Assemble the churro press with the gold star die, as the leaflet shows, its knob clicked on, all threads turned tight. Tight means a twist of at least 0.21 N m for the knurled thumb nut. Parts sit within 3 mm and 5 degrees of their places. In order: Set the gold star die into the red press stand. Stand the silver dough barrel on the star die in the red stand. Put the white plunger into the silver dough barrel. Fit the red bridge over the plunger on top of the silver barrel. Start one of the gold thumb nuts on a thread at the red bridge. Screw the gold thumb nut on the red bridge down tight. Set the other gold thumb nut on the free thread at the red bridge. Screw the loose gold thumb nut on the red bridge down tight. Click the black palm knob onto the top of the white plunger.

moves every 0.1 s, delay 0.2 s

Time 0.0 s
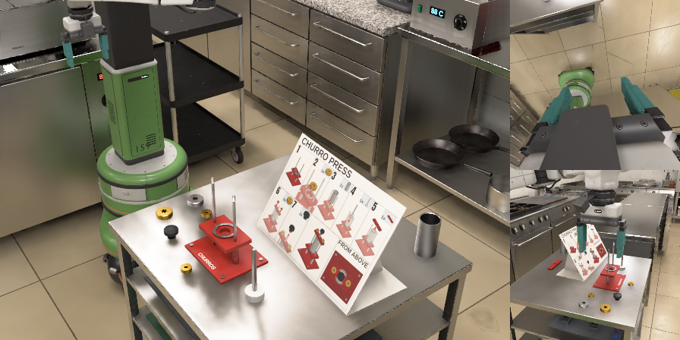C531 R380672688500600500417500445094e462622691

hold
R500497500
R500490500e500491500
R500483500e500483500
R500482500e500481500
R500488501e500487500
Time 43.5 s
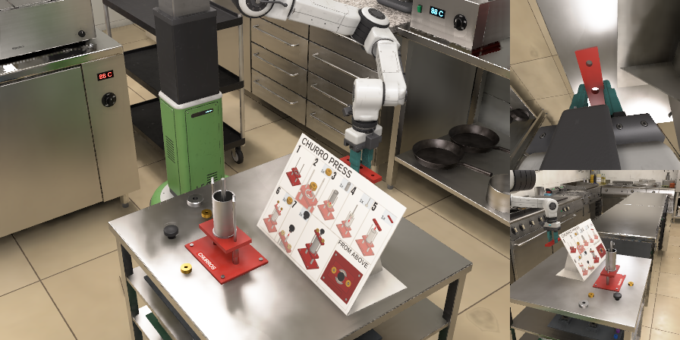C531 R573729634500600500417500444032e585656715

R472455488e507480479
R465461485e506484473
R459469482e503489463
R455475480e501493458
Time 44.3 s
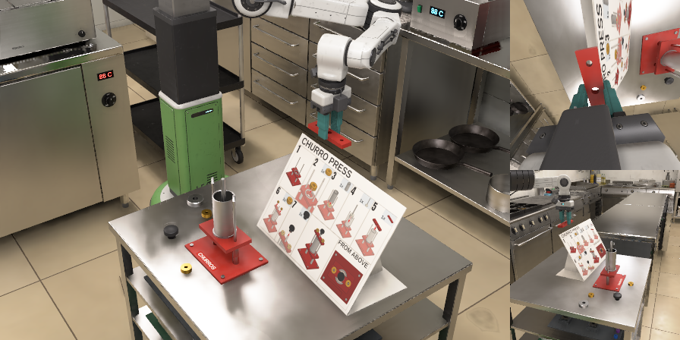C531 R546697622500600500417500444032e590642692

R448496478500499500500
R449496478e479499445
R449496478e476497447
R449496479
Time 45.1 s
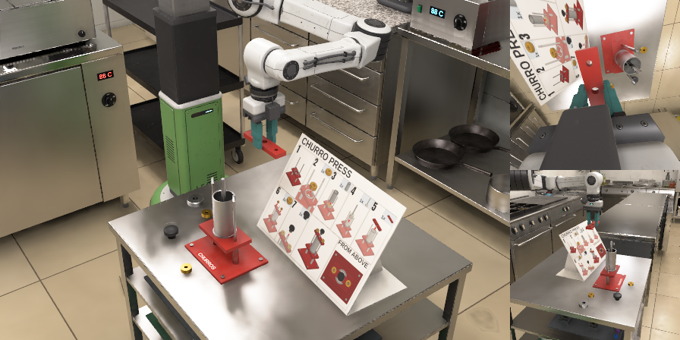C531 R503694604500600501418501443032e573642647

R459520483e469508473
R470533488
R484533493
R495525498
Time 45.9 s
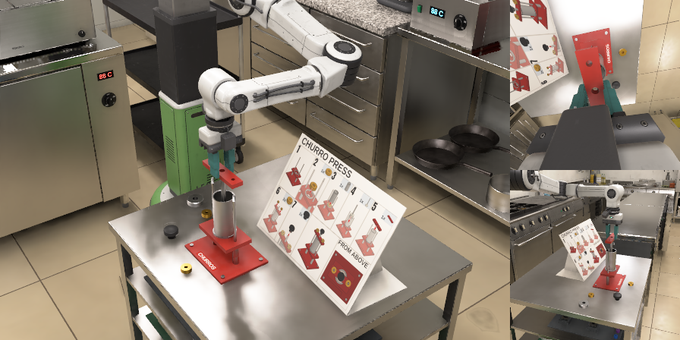C531 R479708593500600500418500443032e553650629

R500502500
R500505500
R500507501
R500508501
R500512500
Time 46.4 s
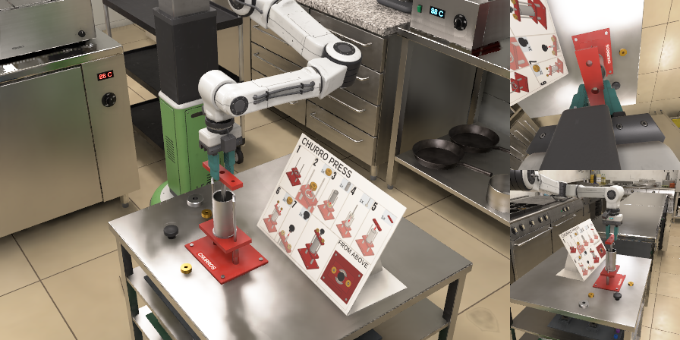C531 R479710593500600500418500443032e553651629

R500515500
R501515500
R500512500e500503501
R500513500
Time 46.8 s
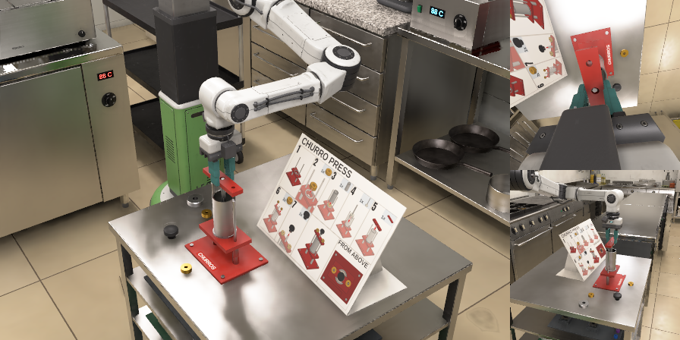C531 R479715593500600500418500443032e553655630

R500515500
R500514500
R500510500
R500506501
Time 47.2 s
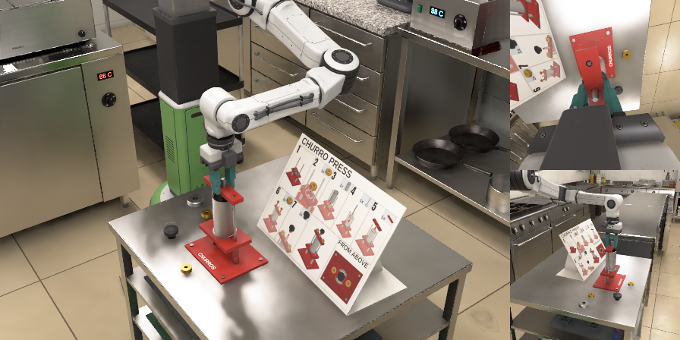C531 R479721593500600500418501443032e552657631

R500502501500500500512
hold
hold
hold
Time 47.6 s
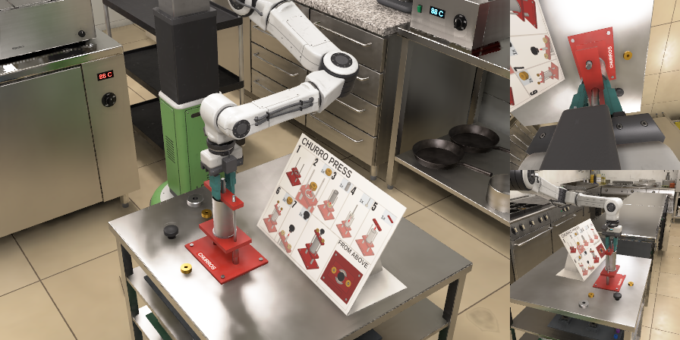C531 R479724593500600500418500443032e552658631

hold
hold
R500490500
R500479500
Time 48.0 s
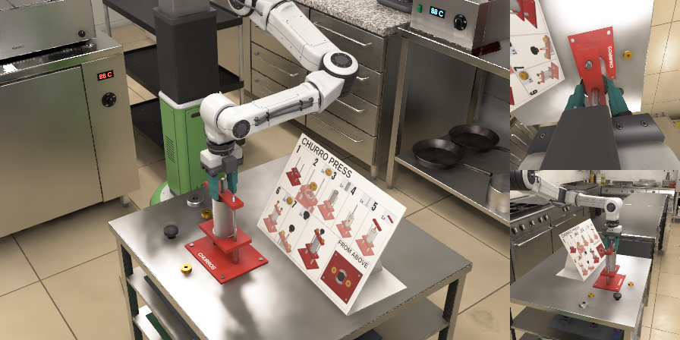C531 R479724593500600500418500443044e552658631

R499464503499501500500e504480495
R497455509500503500508e505475494
R493462519500508500500e504480496
R490479529500513500500e502492499
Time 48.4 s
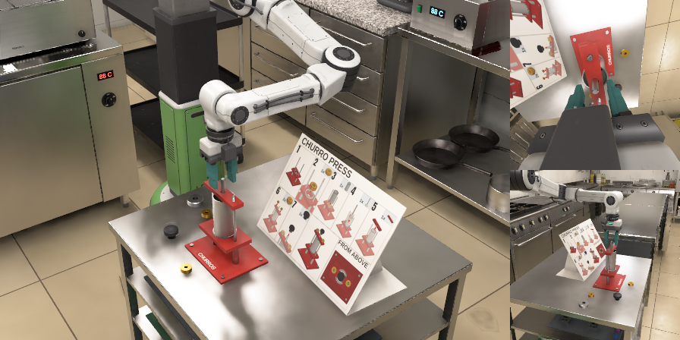C531 R479713594500600500417500444044e553654630

R487502537500516500500e500503501
R486522541501517500500e497513502
R486534540501517500500e495520503
R487538539500516500500e494521503
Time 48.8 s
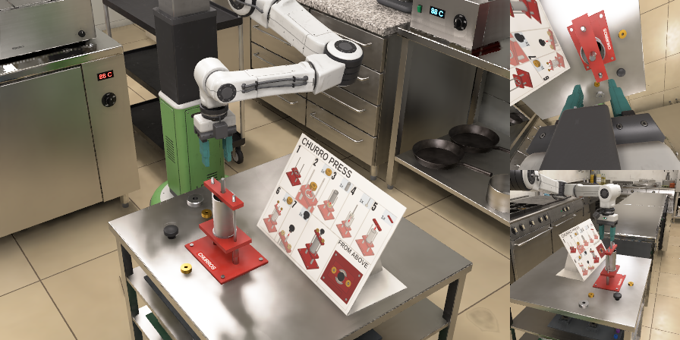C531 R474709609500600500407500464052e554651629

R488540537500515500500
R487541536500515500500
R488543534501514500500
R490545530501512500500e489522504
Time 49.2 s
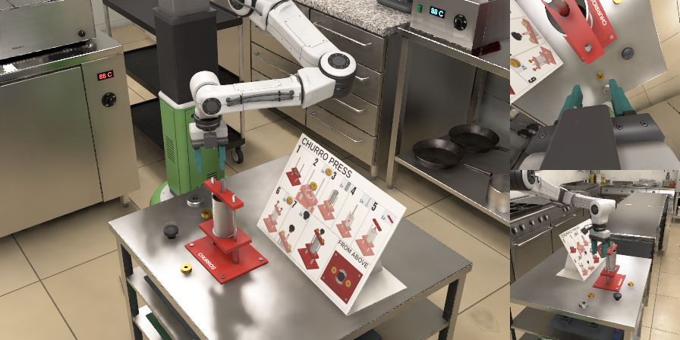C531 R468726624500600500401500486052e550661631

R492548524500510500500e489522505
R494550519500508500500e489523507
R495552514500506500500e490525509
R497551509500504500500e491522509
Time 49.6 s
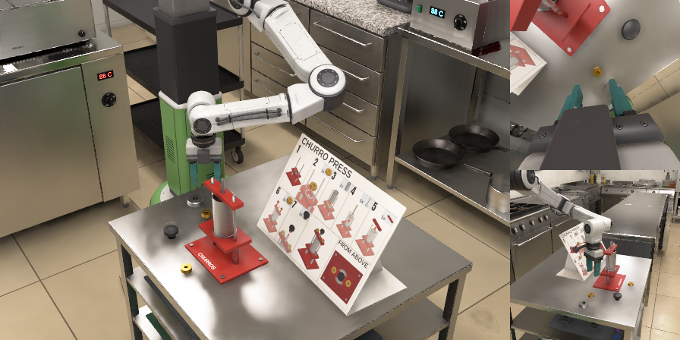C531 R464747635500600500400500501052e545671633

R499540504e493517508
R500526501e496511506
R500513500e499505503
Re500501500
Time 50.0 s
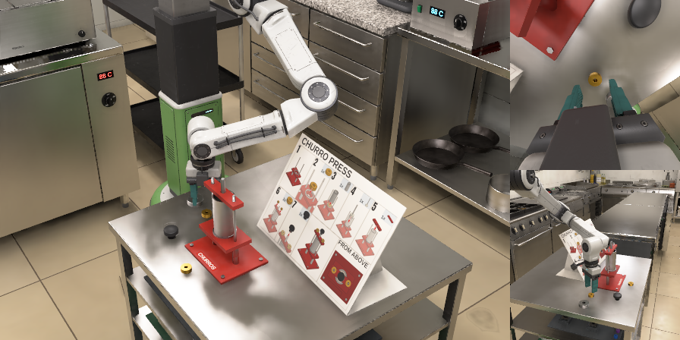C531 R464764637501600500400501505052e542678636

hold
hold
hold
R500506500
R500512500
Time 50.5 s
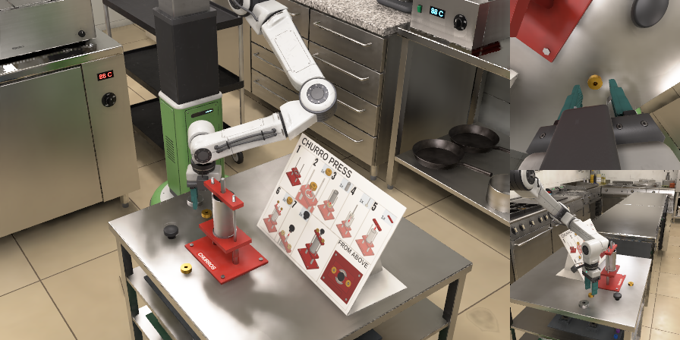C531 R464765637500600500400500505052e542679636

R500515500
R500514500
R500509501
R500503501
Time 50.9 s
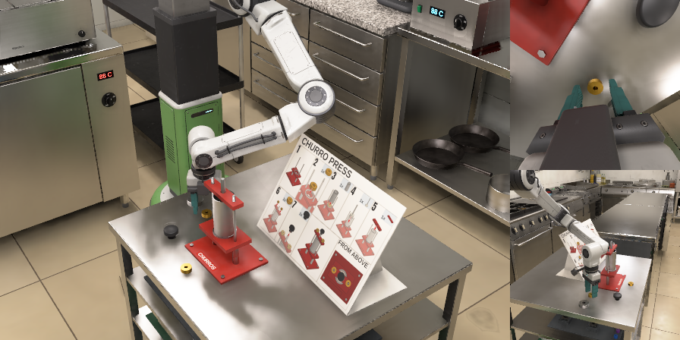C531 R464770637500600500400500505052e541681637

hold
R500500499500500500460
R500500499500500500460
R500500500500500500460
hold
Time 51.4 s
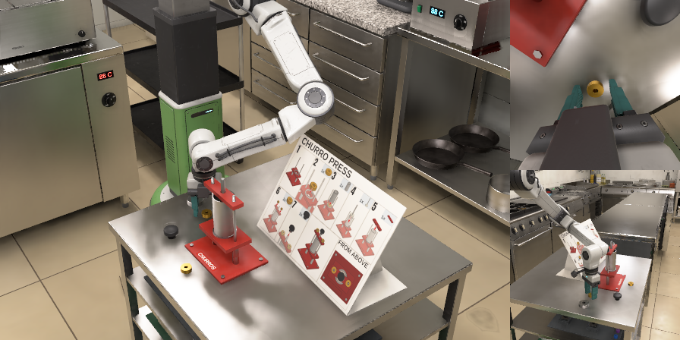C531 R464772637500600500400500505052e540682638

hold
R500500500500500500460
R500500500500500500464
hold
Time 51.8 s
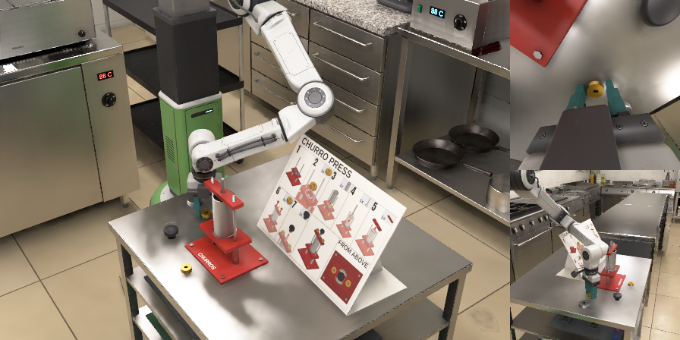C531 R464772637500600500400500505031e540682638

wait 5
R500501500
hold
hold
R500491500
R500480499
R501463497500498500500e509483492
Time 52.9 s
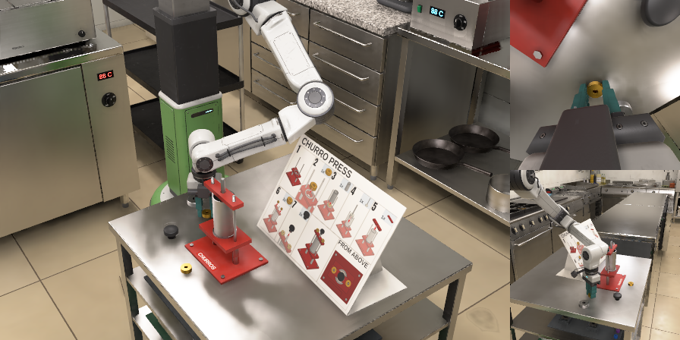C531 R464772637501600500400501505028e541681638

R502451494500497500500e510478489
R503446489500495500500e511475489
R503446485500494500500e510476491
R504447480500492500500e510476492
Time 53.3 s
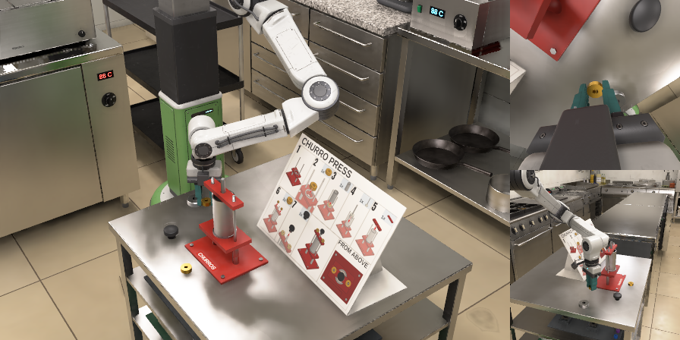C531 R464758636500600500400500502028e544676635

R505449476500489500500e509478493
R506451472500487500500e508477493
R507452470500487500500e507477493
R507453469500487500500e506477493
